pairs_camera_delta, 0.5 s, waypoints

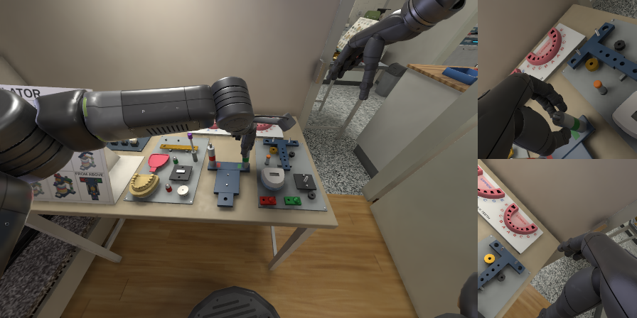R 259 -181 384, -4 69 72, -20 -71 67, 96, tips 15 -12 123, 21 106 124, 4 106 125, -13 107 122, -28 104 102. L 22 -29 489, -4 69 72, -26 69 -68, 21, tips 15 -28 124, 25 -64 125, 6 -64 125, -10 -42 56, -22 -42 51. Base. Camera 1250, 4 -69 -72

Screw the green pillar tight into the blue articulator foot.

R: position x=+1 y=+0 z=+0 rotation rx=+0.1 ry=+0.0 rz=+0.0 | L: position x=+3 y=-1 z=+0 rotation rx=+2.7 ry=-45.2 rz=-46.9 grip=-5 thumb thumb_x=+0 thumb_y=-4 thumb_z=+0 index index_x=-1 index_y=+4 index_z=+0 middle middle_x=+0 middle_y=+4 middle_z=+0 ring ring_x=+0 ring_y=+2 ring_z=+10 little little_x=+1 little_y=+2 little_z=+9 | base forward=+0 left=+0 turn_left=+0.0
